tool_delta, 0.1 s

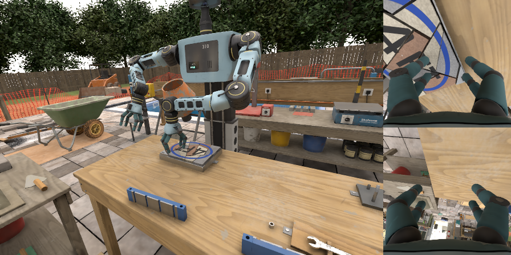R -370 295 924, -35 89 -28, 84 16 -52, 90, tips 18 -53 131, 19 53 131, -19 53 131, -19 -53 131. L -112 378 795, -1 100 1, -87 -1 -50, 65, tips 19 41 131, 19 -40 131, -19 -40 131, -19 40 131. Base. Camera 458, -2 33 94, 100 7 0

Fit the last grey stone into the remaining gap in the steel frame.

R500500500500500500501t500500500i500500500m500500500r500500500 L542486462488498500507t500504500i500496500m500496500r500504500 B500500500
